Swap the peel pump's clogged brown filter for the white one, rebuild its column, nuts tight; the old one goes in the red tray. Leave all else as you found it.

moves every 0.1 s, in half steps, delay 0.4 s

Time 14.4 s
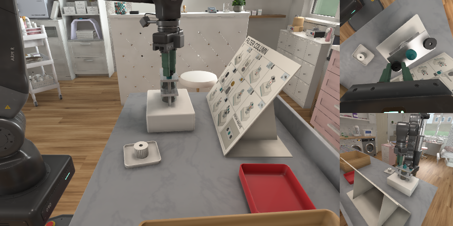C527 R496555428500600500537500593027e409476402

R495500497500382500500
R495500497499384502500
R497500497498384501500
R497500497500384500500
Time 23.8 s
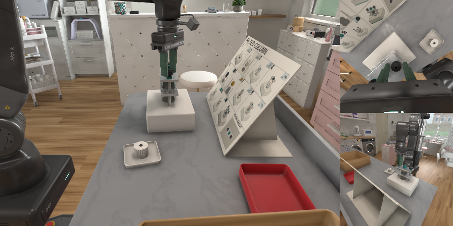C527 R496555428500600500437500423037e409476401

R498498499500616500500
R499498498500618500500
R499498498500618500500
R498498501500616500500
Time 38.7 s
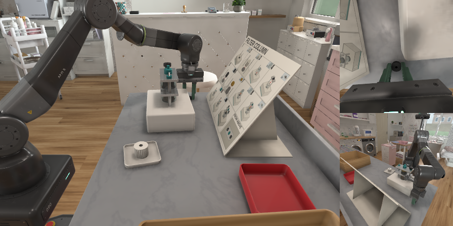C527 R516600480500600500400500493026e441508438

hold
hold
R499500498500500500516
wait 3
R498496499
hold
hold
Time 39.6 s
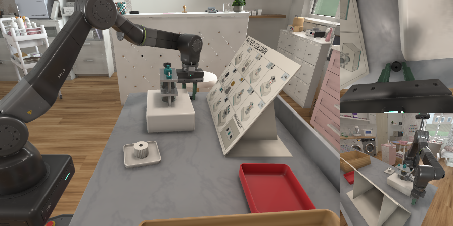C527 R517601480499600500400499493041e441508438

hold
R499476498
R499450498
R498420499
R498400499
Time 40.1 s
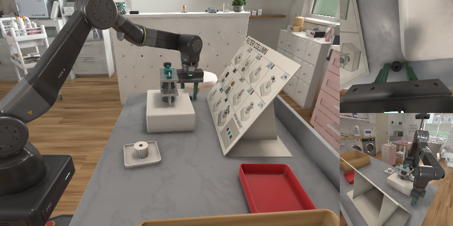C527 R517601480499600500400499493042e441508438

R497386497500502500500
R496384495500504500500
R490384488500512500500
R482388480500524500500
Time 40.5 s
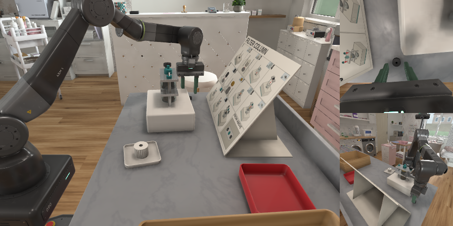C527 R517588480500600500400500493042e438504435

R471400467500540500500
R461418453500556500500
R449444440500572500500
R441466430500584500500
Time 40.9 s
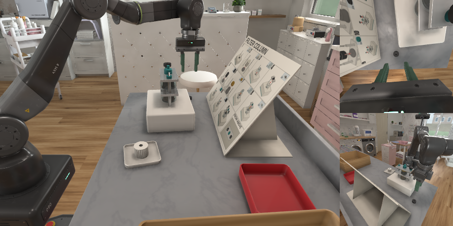C527 R516565479500600500400500498042e436500433

R439484428500586500500
R443492434500582500500
R455496449500564500500
R471498465501544502500
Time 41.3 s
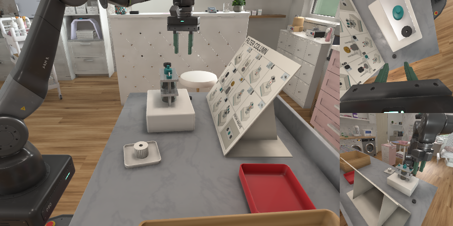C527 R508547469500600500408500539042e426490424

R484498482501522502500
hold
hold
hold
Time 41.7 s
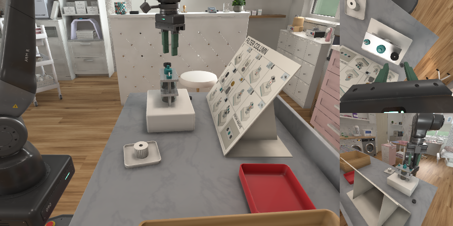C527 R495545455500600501449500586042e413479411

R499520496
R499540496
R499544498
R498538499
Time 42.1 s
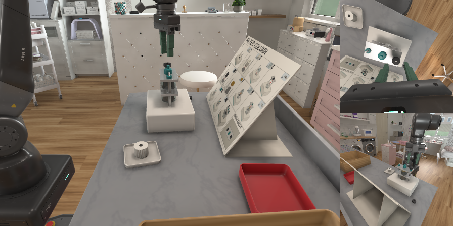C527 R494545454500600501454499589042e412479411

R498522499
hold
hold
R498498499500500500460
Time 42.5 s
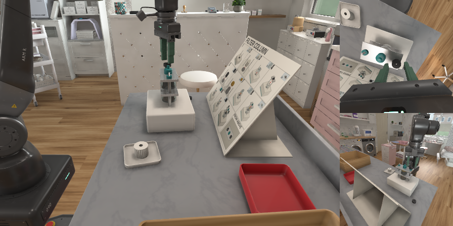C527 R494552453500600501454499589042e413479411

R498498499500500500460
R499498498500502500460
hold
R499498496499500498460
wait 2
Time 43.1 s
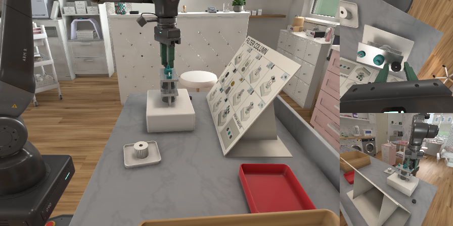C527 R494555454500600500454499589042e413480412

R497498497500500500500
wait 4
R497498497500450500500
R497498497500402500500
R497498497500386500500
R497498497500384500500
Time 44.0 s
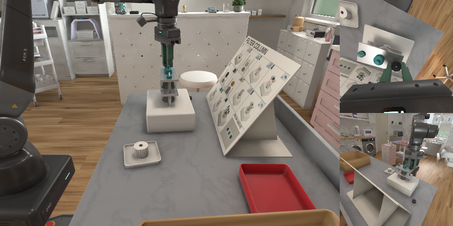C527 R494555453500600500454500589025e413480412

R497498497500384500500
R497498497500384500500
R499498496500384500500
R499498496500384500500
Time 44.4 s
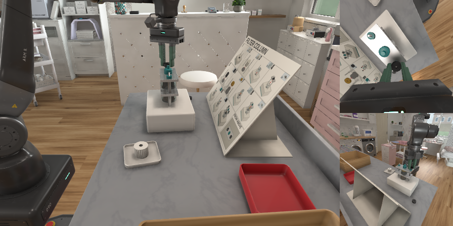C527 R494555454500600500408500539025e413480412

R499498496500384500500
R499498496500384500500
R499498498500384500500
R499498498500384500500
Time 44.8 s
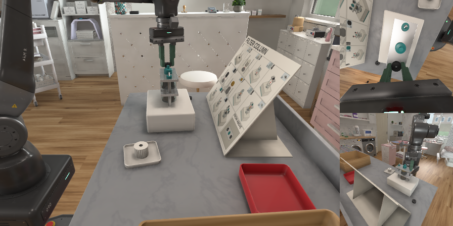C527 R494555454500600500411500454025e413480412

R499498498500384500500
R499498498500394500512
R499498498500434500500
hold
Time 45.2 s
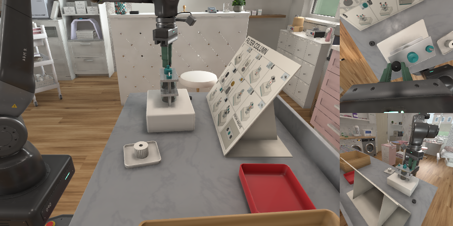C527 R494555453500600500480500402025e413480412

hold
R499498498500500500500
hold
hold
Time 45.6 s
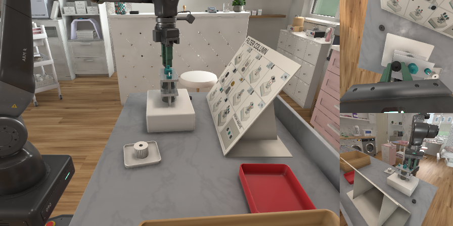C527 R494555453500600500541500409025e413480412

hold
R499498498500550500500
R499498498500600500500
R498500499500616500500
R498498499500616500500
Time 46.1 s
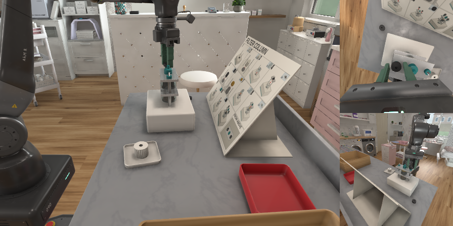C527 R494555453500600500541500409037e413480412

R498498499500616500500
R497498497499616498500
R497498497499616498500
R498498499500616500500
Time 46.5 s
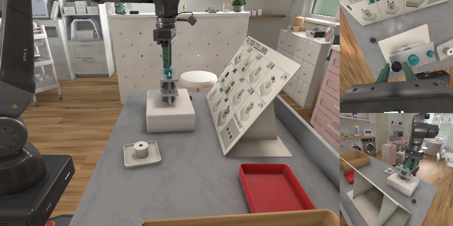C527 R494555453499600500471500404037e413480412

R499500498500618500500
R499498498500618500500
R498498499500616500500
R498498499500616500500
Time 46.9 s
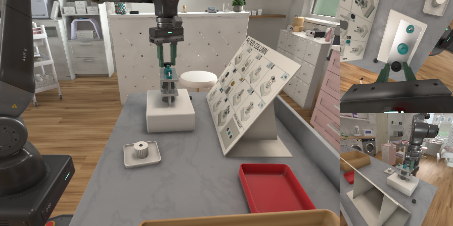C527 R494555453500600500407500462037e413480412

R498498499500616500500
R499498498500616500500
R499498496499616498500
R497498497499616498500
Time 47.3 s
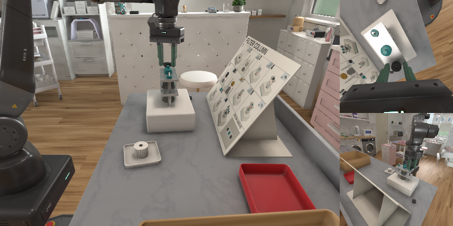C527 R494555453500600500413500549037e413480412

R498498499502616499500
R499500498502616499500
R499500498500618500500
R498498499500618500500
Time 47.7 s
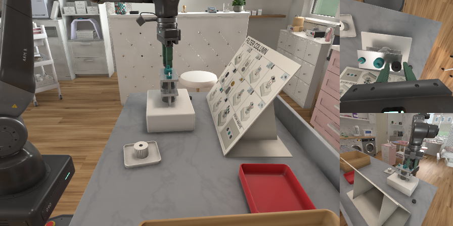C527 R494555453500600500484500599037e413480412

R498498499500616500500
R498498499500616500500
R499498498499616498500
R499498498499616498500
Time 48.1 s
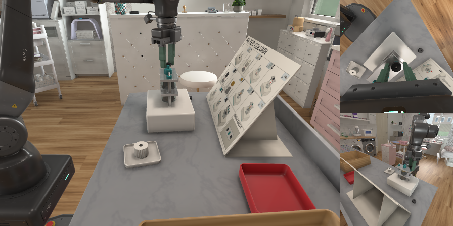C527 R494555453500600500575500566037e413480412

R497498497500616500500
R497498497500608500463
R499498498499568498500
hold
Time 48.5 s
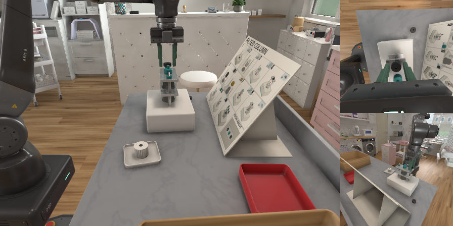C527 R494555453500600500600500494037e413480412

hold
hold
hold
hold
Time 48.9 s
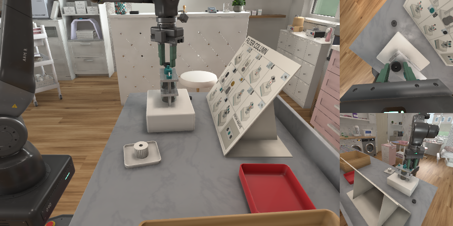C527 R494555453500600499577499436035e413480412

hold
R497498497500450500500
R497498497500400500500
R497498497501386502500
R499498496501384502500
R499498496501384502500
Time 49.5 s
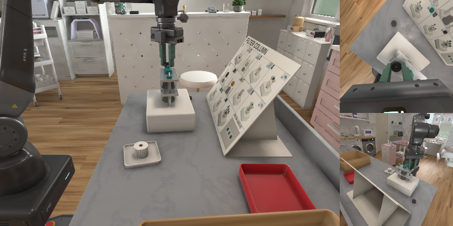C527 R494555453500600499586499449027e413480412

R499498496501384502500
R499498498501384502500
R499498498501384502500
R499498498500382500500
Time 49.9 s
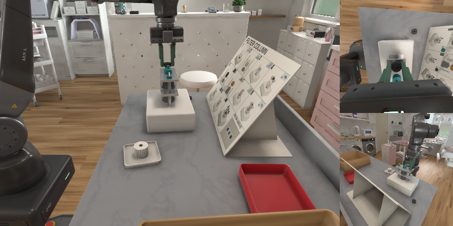C527 R494555454501600500597499524027e413480412

R499498498498382501500
R499498498498384501500
R499498498500384500500
R499498498500384500500
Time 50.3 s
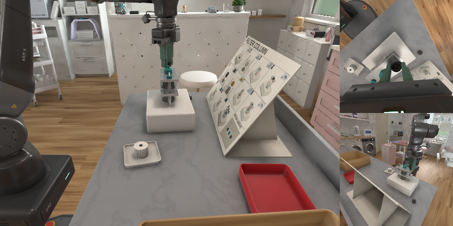C527 R494555453500600501542499591027e413479412

R499498498500384500500
R499498498500382500500
R499498498500382500500
R499498498500384500500
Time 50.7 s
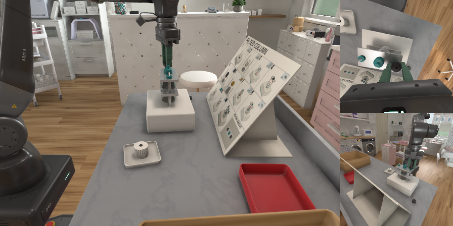C527 R494555453500600501456499590027e413480411

R499498498500384500500
R498498499500384500500
R498498499500384500500
R498498499500384500500
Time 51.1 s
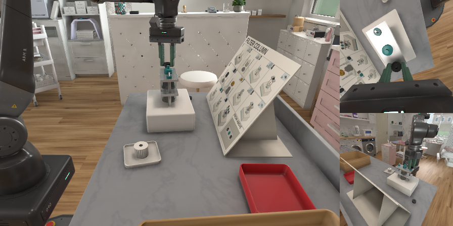C527 R494555453500600500402499521027e413480412

R498498499500382500500
R498498499500382500500
R498498499500384500500
R498498499500384500500
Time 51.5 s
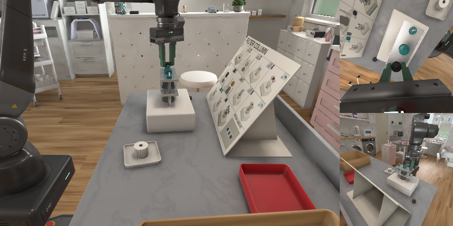C527 R494555453500600500422500437027e413480412

R498498499500392500510
R498498499500432500500
hold
hold
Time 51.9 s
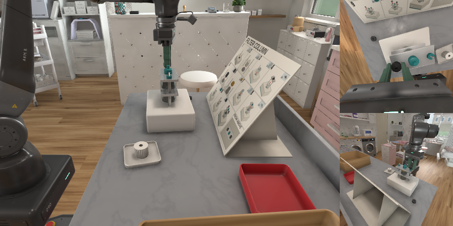C527 R494555453500600500501500400027e413480412

hold
hold
hold
hold
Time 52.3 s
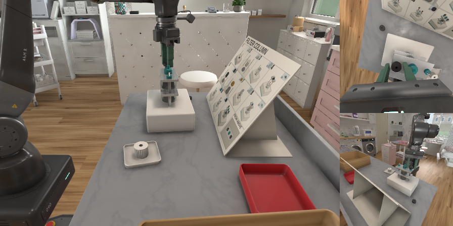C527 R494555453500600500541500409037e413480412

R499498496500550500500
R497498497500600500500
R498498499500614500500
R498498499500616500500
R499500498500616500500
R499500498500616500500
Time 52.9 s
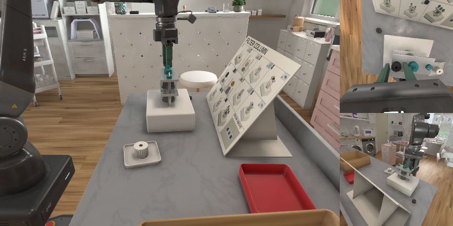C527 R494555453500600500515500401037e413480412

R498498499499616498500
R497498497499616498500
R497498497500618500500
R499498498500618500500
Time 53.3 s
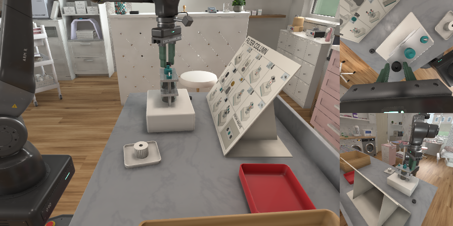C527 R494555453499600500433499426037e413480412

R499498498500616500500
R498498499500616500500
R498498499500616500500
R498498499500616500500
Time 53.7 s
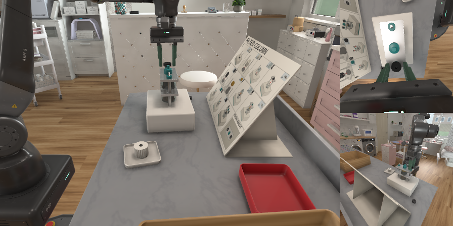C527 R494555453500600500400500507037e413480412

R498498499500616500500
R499498498499616498500
R499498498499616498500
R497500497502618499500
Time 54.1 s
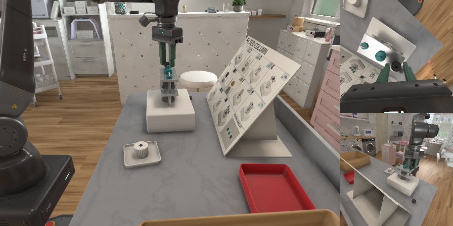C527 R494555453500600500443500582037e413480412

R497498497502618499500
R499498498500616500500
R499498498500616500500
R498500499500616500500
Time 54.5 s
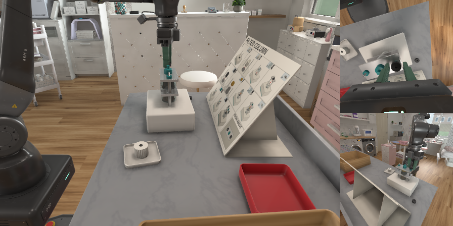C527 R494555453500600500528500596037e413480412

R498498499499616498500
R498498499499616498500
R498498499500616500500
R499498496500608500463
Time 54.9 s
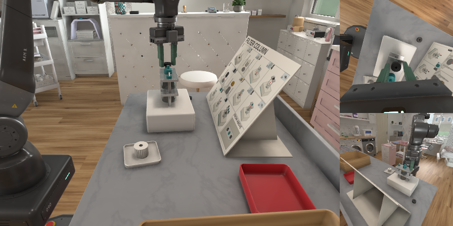C527 R494555453500600500593500538037e413480412

R499498496500568500500
hold
R499498498
hold
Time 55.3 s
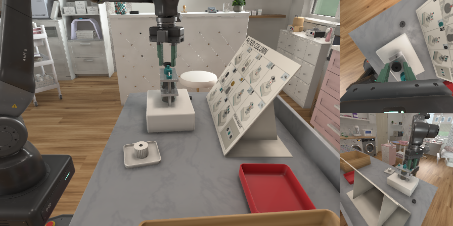C527 R494555453500600499583500444037e413480412

hold
R499498498499450498500
R499498498502400499500
R499498498502386499500
R499498498500384500500
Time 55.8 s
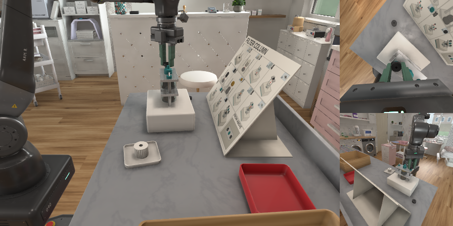C527 R494555453500600500577500436026e413480412

R499498498500384500500
R499498498500384500500
R499498498500382500500
R498498499500382500500
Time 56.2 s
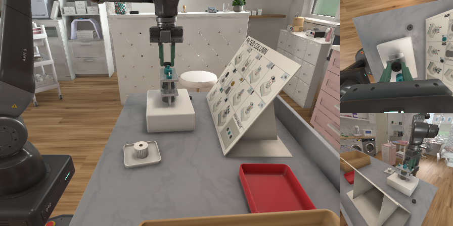C527 R494555453500600500600500501026e413480412

R498498499500384500500
R498498499500384500500
R498498499501384502500
R498498499501384502500
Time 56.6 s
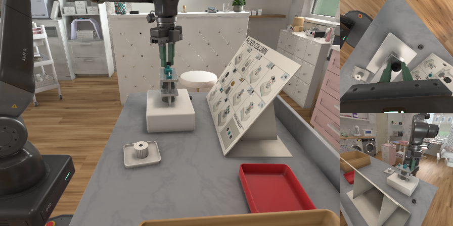C527 R494555453500600500561500579026e413480412

R498498499500384500500
R498498499500382500500
R498498499500382500500
R499498498501384502500
